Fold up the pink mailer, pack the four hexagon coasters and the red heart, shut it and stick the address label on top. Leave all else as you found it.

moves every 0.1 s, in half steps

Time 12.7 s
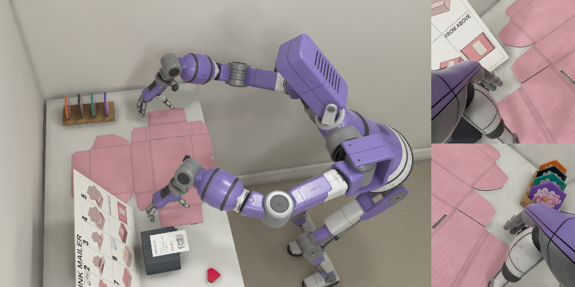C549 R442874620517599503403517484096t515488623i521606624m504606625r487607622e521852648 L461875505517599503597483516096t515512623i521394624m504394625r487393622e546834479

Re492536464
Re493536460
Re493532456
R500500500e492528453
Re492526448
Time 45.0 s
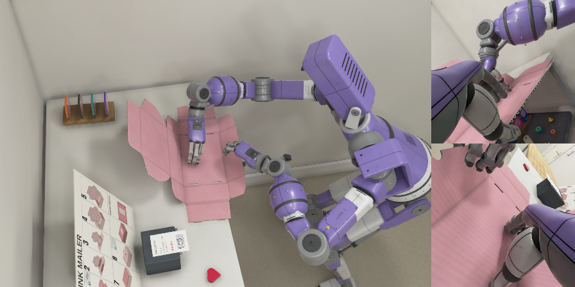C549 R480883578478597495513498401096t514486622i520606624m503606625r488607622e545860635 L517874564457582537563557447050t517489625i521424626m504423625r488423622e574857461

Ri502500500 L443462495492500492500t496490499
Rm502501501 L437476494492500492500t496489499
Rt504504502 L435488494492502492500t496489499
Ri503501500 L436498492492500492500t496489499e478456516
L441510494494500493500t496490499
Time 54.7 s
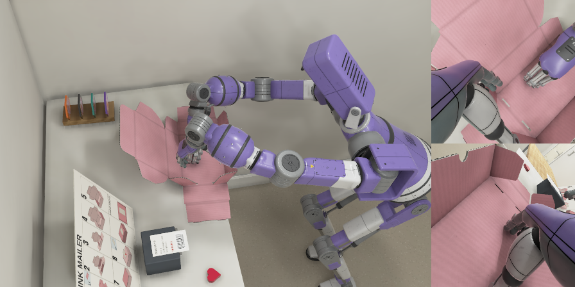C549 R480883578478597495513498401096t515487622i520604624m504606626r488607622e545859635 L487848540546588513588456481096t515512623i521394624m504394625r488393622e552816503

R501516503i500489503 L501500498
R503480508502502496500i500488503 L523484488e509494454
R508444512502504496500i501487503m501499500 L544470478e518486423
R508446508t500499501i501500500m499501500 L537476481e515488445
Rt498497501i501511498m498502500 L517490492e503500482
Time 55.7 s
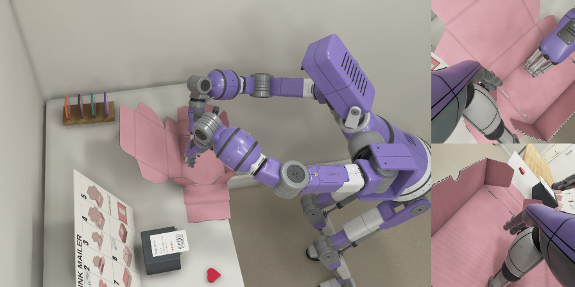C549 R482875580480598496512498401096t515488623i521605624m504606626r488607622e544855636 L494843537547587513588456481096t515512623i521394624m504394625r488393622e555814492

hold
hold
L503498499
hold
L500500500
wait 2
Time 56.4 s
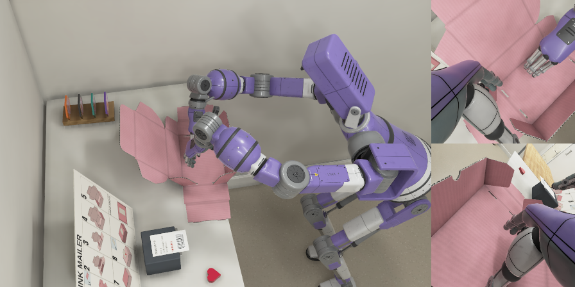C549 R482875580480598496512498401096t515488623i521605624m504606626r488607622e544855636 L494843537547588513588456481096t515512623i521394624m504394625r488393622e555814492

R500486520498514495500t500503501i500494501m500498500r500497500 L513494490500510504500
R501472542495530491500t500508501i500489501m500493500r500492500 L525486483500518511500
R503470549495536491500t500512501i500485501m500489500r500488499 L523488482501522513500
R502478546496534489500t499512500i500488500m500489500r500490499 L515494487501524513500
R497482547496534489500t499511500i500496500m500488500r500489500 L507498488502526512500
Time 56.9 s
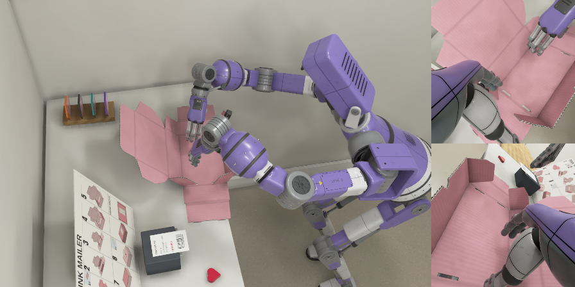C549 R482869590487599497484495401076t515501624i521589626m504594625r488595621e547854644 L498841533539592505587466465096t515512623i521394624m504394625r488393622e558815483

R499482548498534490500t499505500i500496500m500490500r500495500 L505500489501526513500
R500480546498534490500t500506500i500497500m500495500r500494500 L506500492501524513500
R499482548496534489500t500502500i500499500m500501500r500495500 L507502490501524513500
R499484548495534491500t501509500i500497500m500499500r500496500 L504502491501524513500
R497486547497534492500t500501500i500499500m500498500e518486534 L502502490501526513500e509504480
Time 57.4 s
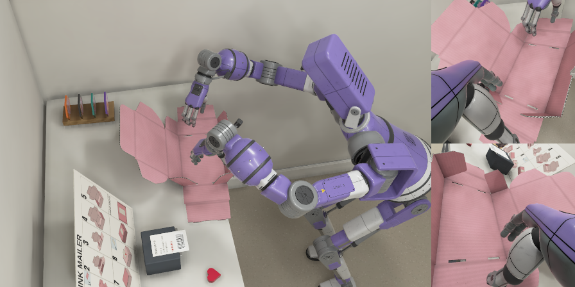C549 R482864603495600496452494412062t515510624i521586626m504588626r488586622e552853652 L499841530526596498580477444096t515512623i521394624m504394625r488393622e560818477

R495492546499534493500t500506500i500496500e519488532 L504502491501526513500
R491498546500536496500t500498500i500499500 L504502491501524513500
R488506547499536497500t500498500i500500499 L504502491502524512500
R486510548501536498500i500501500 L502502490502524512500
R485512546501536498500 L502502490501524513500
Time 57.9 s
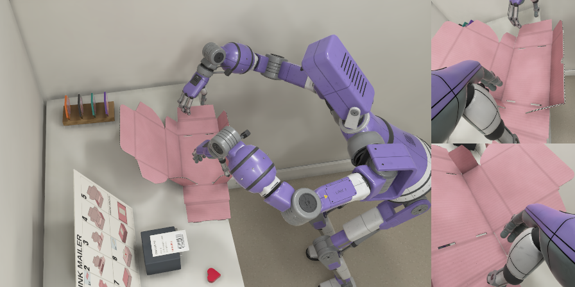C549 R480865616497600497426496433062t515509624i521585625m504586626r488586622e557851659 L499842527513599494567487427096t515512623i521394624m504394625r488393622e562820472

R485512546500536500500 L504502491500524515500
R485512546502534501500 L505504489501524513500
R485514546503534499500 L504504491501526513500
R485514546501536498500 L503502488499524513500
R485512546501536498500 L503504488499524513500
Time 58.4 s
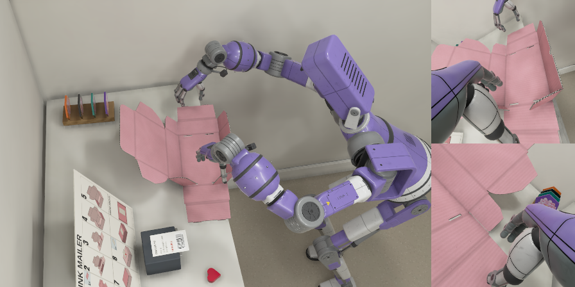C549 R475868629498600498408497462062t515509624i521585625m504586626r488586622e561851663 L500843524498600493549495413096t515512623i521394624m504394625r488393622e564824468

R485512546501536498500 L504502491501526513500
R485514544502534501500 L502502490502524512500
R485524546502534501500 L503504488501524513500
R486534542501532498500 L505502489501524513500e511506485
R491548526501520498500 L505504489501526513500
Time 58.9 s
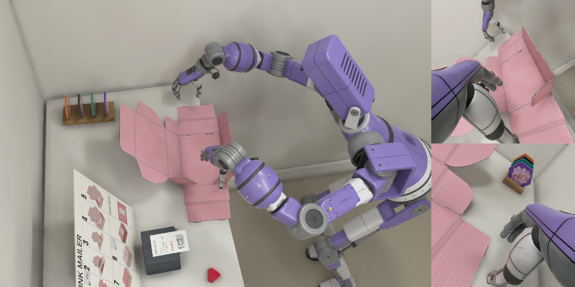C549 R472875641499600499400499492062t515509624i521585625m504586626r488586622e563852664 L500843521484599496528500404096t515512623i521394624m504394625r488393622e566827464

R499554508 L502504490501524513500
R500546500 L501504494
R502532496 L501500498499504502500
R501516487
R503508477 L500500500
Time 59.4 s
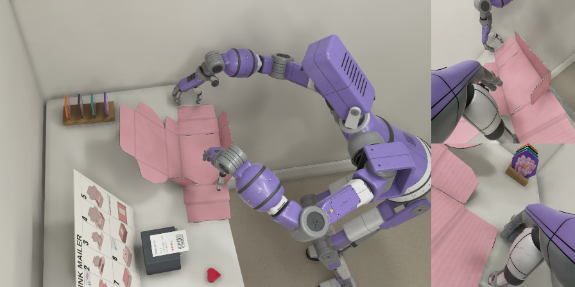C549 R472883640499600500400499493062t512509624i521585625m504586626r488586622e565855665 L500844520479598498519502402096t515512623i521394624m504394625r488393622e567829463

R504508467 L498500499
R502506460t504500500
R500506450500498500500
R500506439500496500500t504500500
R502506431500496500500t504501501
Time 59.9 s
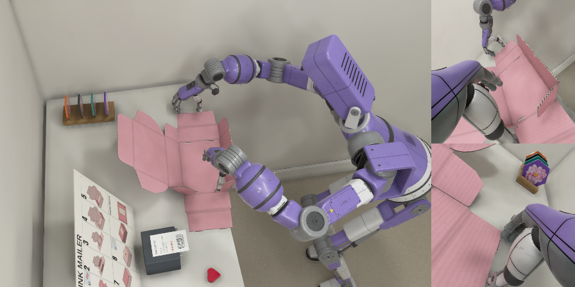C549 R472883628499600500400499491063t514507624i521585625m504585625r488586622e562857661 L500844520479598497519501402096t515512623i521394624m504394625r488393622e567829463

R502506429500496500500e483508479
R503506427500494500500
R502508425t504502500i501500500
R502508429499496502500
R503508438499496502500t505503500
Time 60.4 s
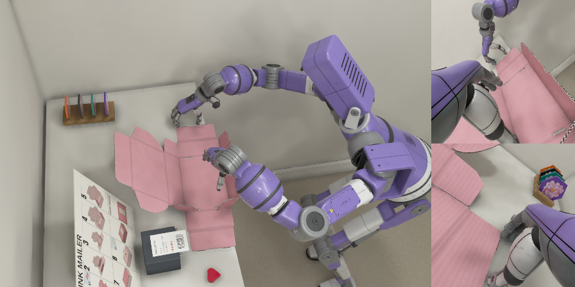C549 R472883610498600500401498488063t514507624i521585625m504586625r488586622e556859654 L500843520479598497519501402096t515512623i521394624m504394625r488393622e567829463

R502506446500496500500t503504500i500498500m500499500
R500504454t502502500i500501500
R501486477t502501500i500501500
R502462494499498502500
R512444497t500500501m500501500
